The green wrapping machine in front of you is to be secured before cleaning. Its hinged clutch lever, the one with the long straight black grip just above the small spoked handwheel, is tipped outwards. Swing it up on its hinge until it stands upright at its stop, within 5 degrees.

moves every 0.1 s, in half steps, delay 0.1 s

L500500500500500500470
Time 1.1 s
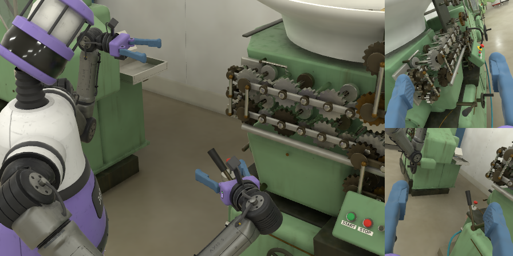C527 R515669522463507593593500537100e473702436 L469629634594507466465510407100e401704651

L506510499
L514524501
L525542503
L535560503500500503500
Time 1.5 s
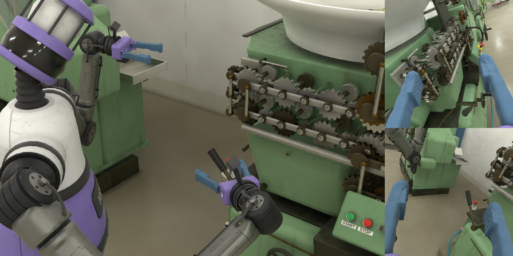C527 R515669522464507593593500537100e473702436 L472633634594507466465510407070e401706649

L542574500503502507500
L546584501505502511500
L549590503506502516500
L549592503505504521500
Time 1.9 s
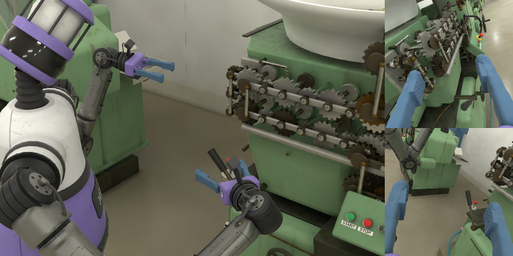C527 R515669522464507593593500537100e473702436 L481650634593513465463510408070e398714640

L549590501507506525500
L549592501508506530500
L547592499511506533500
L546592498511506533500
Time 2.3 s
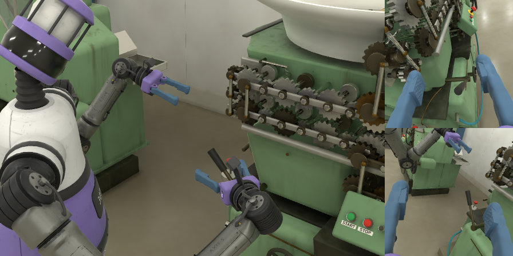C527 R515669522464507593593500537100e473702436 L492670634586533462457507410070e395714640

L547592497510506534500e517478527
L547590497510508534500
L546590494509508531500
L545590493509506531500
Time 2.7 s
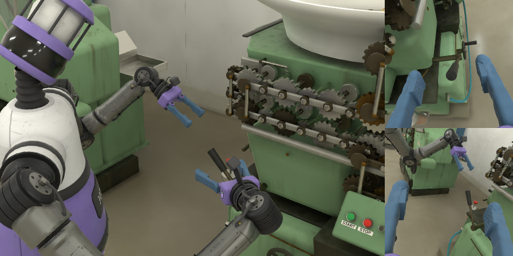C527 R515669522464507593593500537100e473702436 L503691633572556460450502413070e399709646

L544590490511506533500e549482518
L544590487511506533500e559486508
L541582485509506529500e559490500
L535572486508504526500e555494495
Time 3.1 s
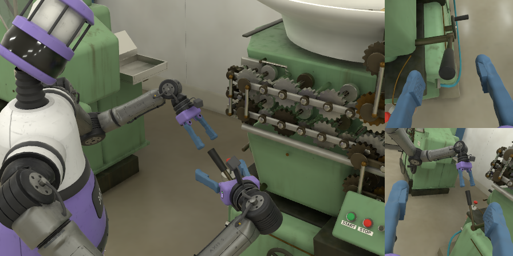C527 R515669522464507593593500537100e473702436 L513712631554575462446496416070e409705650

L528560485508504520500
L523546485505502514500
L515532489501500508500
L510520493
